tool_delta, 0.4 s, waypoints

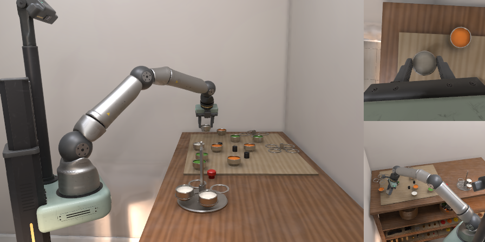R 117 328 1530, -2 91 42, 100 0 6, 52. Base. Camera 406, -1 19 98, 100 3 0

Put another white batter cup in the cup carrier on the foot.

R362488424511500477491 B500500500
